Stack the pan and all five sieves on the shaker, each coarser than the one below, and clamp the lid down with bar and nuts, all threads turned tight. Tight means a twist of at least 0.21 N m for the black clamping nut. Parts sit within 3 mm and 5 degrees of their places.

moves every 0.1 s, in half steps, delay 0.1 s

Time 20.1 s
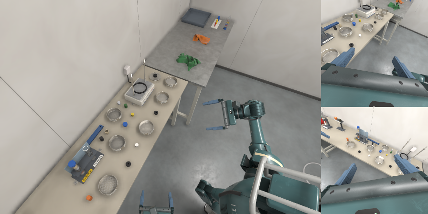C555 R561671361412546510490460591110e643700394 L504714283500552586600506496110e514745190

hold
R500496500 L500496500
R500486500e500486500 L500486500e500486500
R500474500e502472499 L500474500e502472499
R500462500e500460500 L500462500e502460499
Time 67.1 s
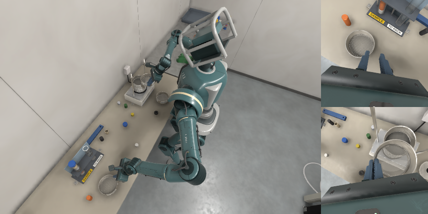C555 R484724461449586491482500598003e537677537 L446754314443582505509500600030e537666294

R428500534
R443504526
R467510515e495498496
R488516507
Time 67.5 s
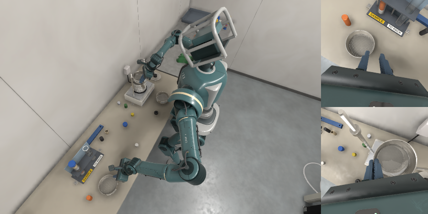C555 R470725468450586491482500598003e537677537 L446754314443582505509500600030e537666294

R496518502
R500518500
R500514500
hold
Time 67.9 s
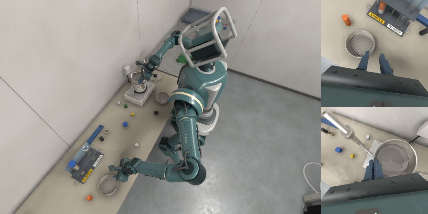C555 R468728468449586491482500598003e537678537 L446754314443582505509500600030e537666294

hold
R500500500
hold
R500502500500500500519
hold
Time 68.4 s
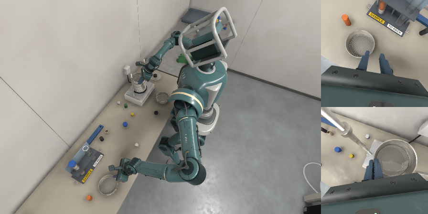C555 R468730469449586491482500598003e537679536 L446754314443582505509500600030e537666294

hold
hold
R503496501
R514476504
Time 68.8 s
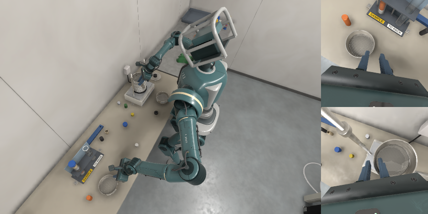C555 R468730468449586491482500598022e537679536 L446754314443582505509500600030e537666294

R527456504500502500508
R541446501500510500500
R553448497500518500500
R553464490499528498500
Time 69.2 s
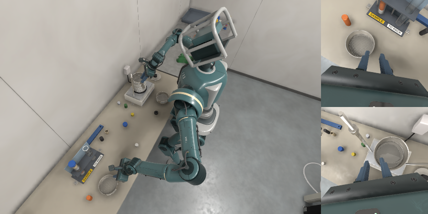C555 R475721469449586493487500599030e539675538 L446754314443582505509500600030e537666294

R551480484498534496500e476480481
R547496482500536496500e467488472
R547510482501538497500e462496471
R546528480499538498500
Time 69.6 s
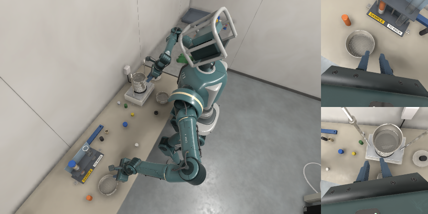C555 R486717465450587505512501599030e535672535 L446754314443582505509500600030e537666294

R546542480499538498500
R546556480498538496500
R546566480498538496500e461530453
R548576479498536496500e459510445
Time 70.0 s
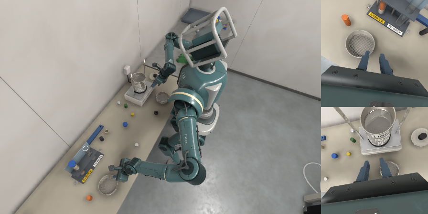C555 R496727461455587518539501592030e526677527 L446754314443582505509500600030e537666294

R546582480501536497500e458510443
R544586481500536496500e463522440
R543584484498534496500e474538443
R535568486499528498500e484542457
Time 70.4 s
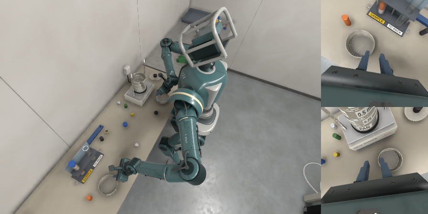C555 R506745457462588529561500579030e518681515 L446754314443582505509500600030e537666294

R524546490499520498500
R512524493
R505510497
hold
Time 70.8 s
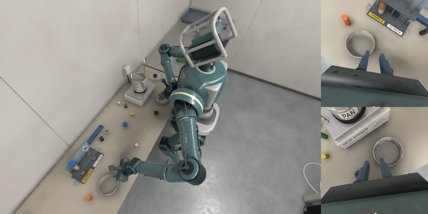C555 R510754455467588533570500571030e516688508 L446754314443582505509500600030e537666294

R500500500
R498502501
R492518506
R484536513
R478552518
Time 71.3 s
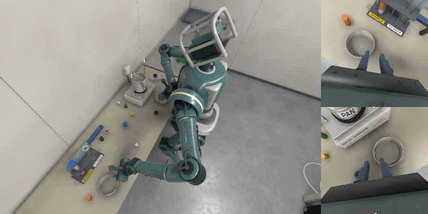C555 R509755455467588533570500571030e516689509 L446754314443582505509500600030e537666294

R475560520
R480552518
R486536512
R492518506
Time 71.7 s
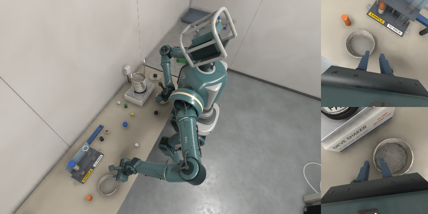C555 R505766459467588533570500571030e519693511 L446754314443582505509500600030e537666294

hold
hold
R502500499500502500470
hold
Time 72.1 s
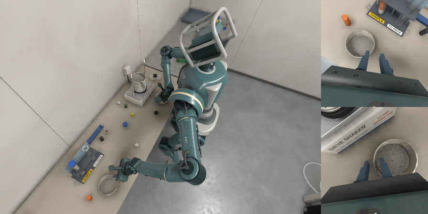C555 R504769460467588533570500571030e519694512 L446754314443582505509500600030e537666294

hold
hold
hold
hold
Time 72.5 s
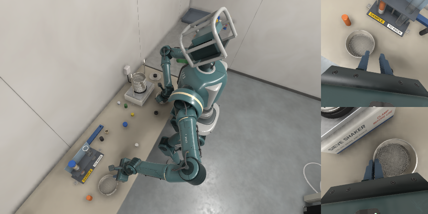C555 R504769460467588533571500570004e519694512 L446754314443582505509500600030e537666294

R500494500e496490502
R500472500e495478503
R498444501500498500500e495464507
R496416500500492500500e495446516
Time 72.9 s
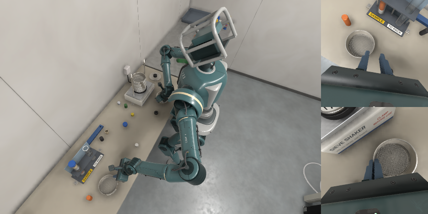C555 R504767460467588533571500571003e519692512 L446754314443582505509500600030e537666294

R492400502500486500500
R487396500501476502500
R482400500503468501500
R480408501502462499500
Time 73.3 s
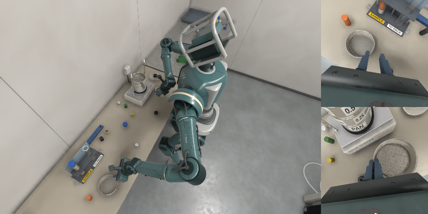C555 R503750460464588530565501576003e519679516 L446754314443582505509500600030e537666294

R479412500500462500500e526430536
R479418500500462500500e531434536
R479424500501462502500e534444534
R477434499501462502500e535456531
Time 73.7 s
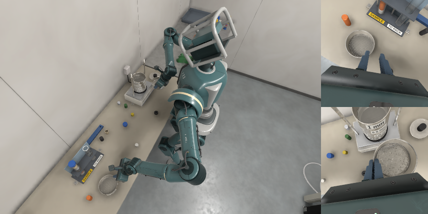C555 R498728460457588518539500592003e524664524 L446754314443582505509500600030e537666294

R475448500500462500500e535470527
R471462502500462500500
R470474503501462502500
R469488501501464502500
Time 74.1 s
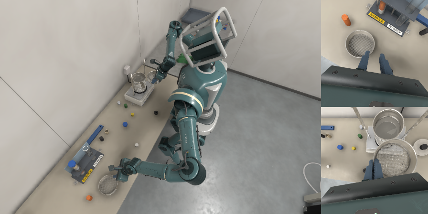C555 R493716460453588505512501599003e531657530 L446754314443582505509500600030e537666294

R469502501500466500500
R476512502502472499500
R481514503503480501500
R491510500501490502500
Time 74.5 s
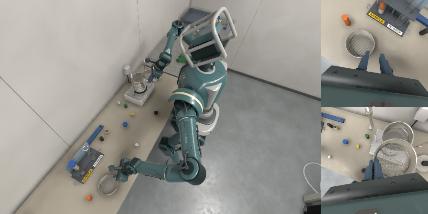C555 R487716460454588494487501599003e536659535 L446754314443582505509500600030e537666294

R497502499
hold
hold
R476500510
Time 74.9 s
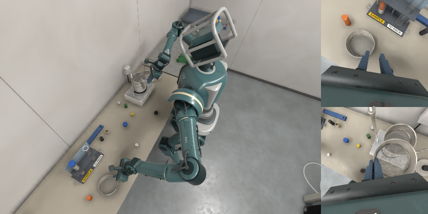C555 R485717461453588492483500599003e536661535 L446754314443582505509500600030e537666294

R452500521
R433500531e501500502
R429502533e496502497
R446506527e497506499
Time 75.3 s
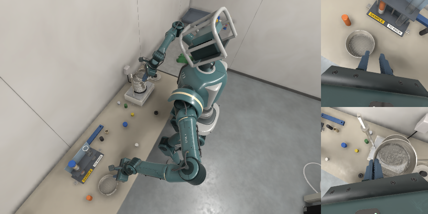C555 R475717466454588492483500599003e536661535 L446754314443582505509500600030e537666294

R467512515e497506499
R485514506e497506499
R496516502
R502518499
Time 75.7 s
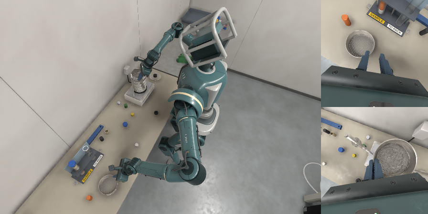C555 R468720469454588492483500599003e535663535 L446754314443582505509500600030e537666294

R500514500
R500508500
hold
hold
R500502500500498500519
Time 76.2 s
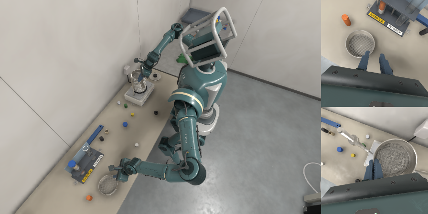C555 R468723469454588492483500599003e535664535 L446754314443582505509500600030e537666294

hold
R500502500500500500500
hold
R507488501 L494510501
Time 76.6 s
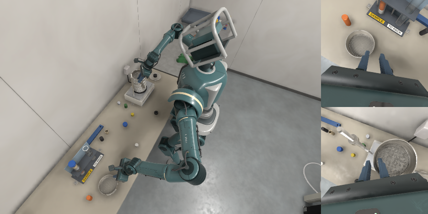C555 R468723469454588492482500598022e535664535 L446754314443582505509500600030e537666294

R518466504 L480526501
R531444511500502500534 L466544500
R540430524 L457556500
R544432540501504502500 L458554502
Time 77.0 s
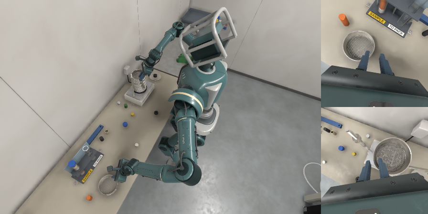C555 R472716470453588492483500599022e538661537 L442759314443582505509500600030e532669294

R544442553499506503500 L467540502
R542458561499508503500e574486537 L482524500500500500470
R537480562500508504500e572498532 L493510499
R534506563500508504500e573512531
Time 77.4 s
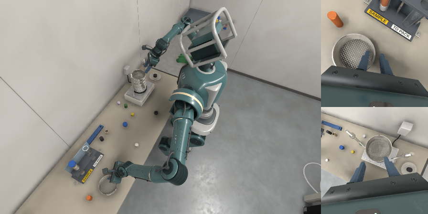C555 R481704480452587494487500599056e552656544 L435768314443582505509500600029e521673296

R534530572499508503500
R537550578499510503500
R535564574500510504500
R533572571500508504500
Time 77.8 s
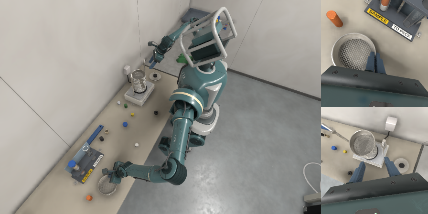C555 R489709495449586496493500600056e569662551 L435768314443582505509500600004e520673296

R530576568500508504500
R529580566499508503500 L500484500
R527580563499508503500 L500460500
R527580563500508504500 L499430503
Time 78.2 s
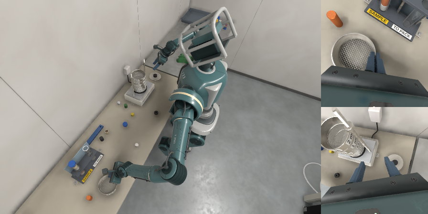C555 R496725510446584500499500600056e586671553 L435767314443582505509499600004e521673296

R526582561500508504500 L498406508498502501500
R526582561499508503500 L495392516498506501500e546480496
R525578559499508503500e528508494 L492392523500508500500e536486499
R520566550501506502500 L490394528500510500500e527490499
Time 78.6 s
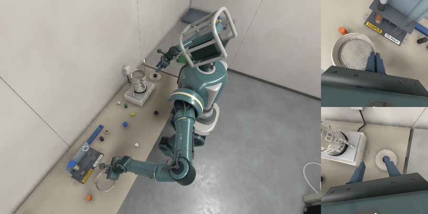C555 R502743523444583503505500600056e597676552 L435749316443582506510500599004e529668295

R515550537501504502500 L489396531500510500500e518496500
R510532522 L488396533500510500500
L488394533500510500500
R501502502 L490396537498510501500
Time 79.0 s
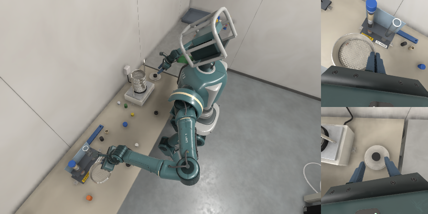C555 R505755532443582505508500600056e600677551 L433726322444582510518500598004e533667294

L491400543499512503500
L496404552501512502500e476506502
L503410562500512500500e465512503
L509418572500510500500
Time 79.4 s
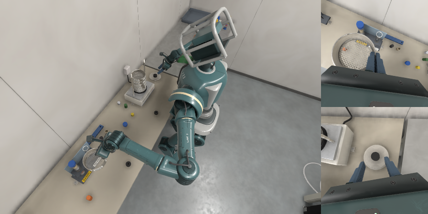C555 R505755532443582505508500600056e600677551 L431704331444582515526500597004e530667295

L514428581500510500500
L520440592500512500500
L525452598500512500500
L529464600501510502500
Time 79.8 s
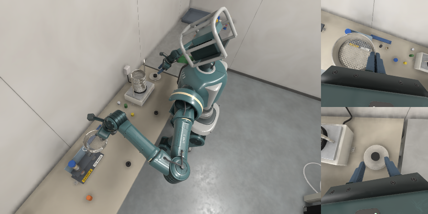C555 R505755532443582505508500600056e600677551 L435689349446582519534500594004e521668296

L532472603501510502500
L534482606500510500500
L536488605500508500500
L538494605500508500500
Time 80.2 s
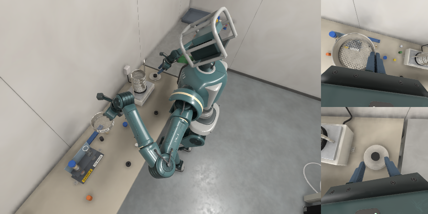C555 R505755532443582505508500600056e600677551 L441683371448582523541500591004e506669300

L539494606501508502500
L539494606501508502500e407500568
L538494605502508499500
L538494605500508500500
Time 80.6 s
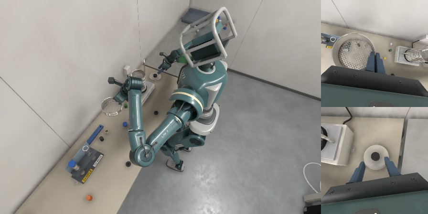C555 R505755532443582505508500600056e600677551 L450681393449582526545500589004e486670312

L538496605500508500500
L539494606500508500500
L540496605500510500500e445468604
L540496604500510500500e461456600
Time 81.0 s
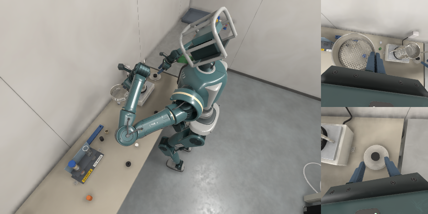C555 R505755532443582505508500600056e600677551 L458680416451582529550500586004e468668335

L540494604500508500500e471450602
L540496605500508500500e480450602
L541500607501510502500e487462607
L544506603501512502500e492478604
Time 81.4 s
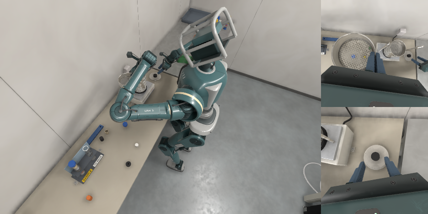C555 R505755532443582505508500600056e600677551 L466680438453582531555500583004e461657357

L547514600502516499500
L549526596502518499500
L552538593500520500500
L553552583500524500500
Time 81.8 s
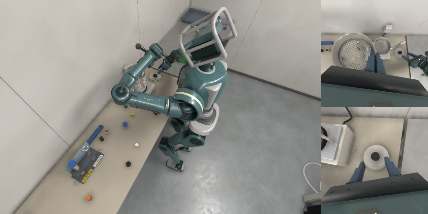C555 R505755532443582505508500600056e600677551 L476683460456582536564500577004e460655379

L556566570502528499500
R500500500 L553576553502530499500
L552584538500530500500
L544578524500528500500
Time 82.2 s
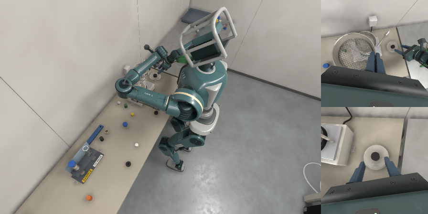C555 R505755532443582505508500600056e600677551 L487696476464582544577500564004e462662392

L533562512500522500500
L520538503500514500500
hold
hold
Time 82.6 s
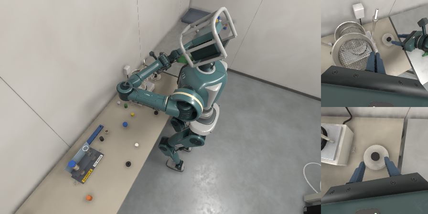C555 R505755532443582505508500600056e600677551 L494710479471582549586500550004e462670395

L499498498
hold
hold
L476500510
L451500524
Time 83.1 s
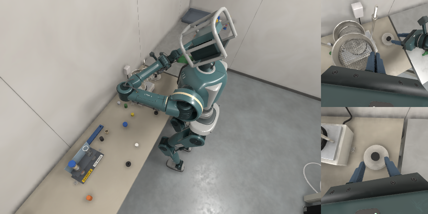C555 R505755532443582505508500600056e600677551 L494710479471582549587500550004e462670395

L433502531
L429502533
L443504526e497502495
L466508516e501498497
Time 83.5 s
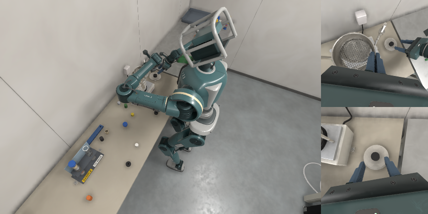C555 R505755532443582505508500600056e600677551 L482711485472582549587500550004e461671393

L483514507
L496518502
L500518500
L502516499
